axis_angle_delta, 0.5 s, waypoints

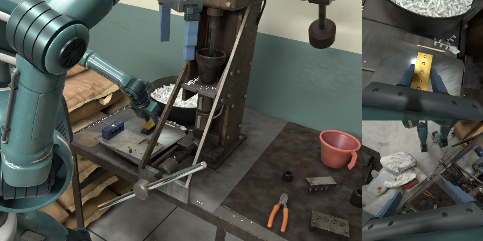R 358 -213 596, 0 0 -100, 0 100 0, 110. L 521 349 88, 42 27 -87, 54 -84 0, 39. Base. Camera 87 -818 800, 38 78 -49, 91 -41 6

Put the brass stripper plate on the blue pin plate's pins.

right position: 0.0 0.0 0.0
left position: 0.0 0.0 -1.2; gripper: 2.7
base: 0.0 0.0 0.0
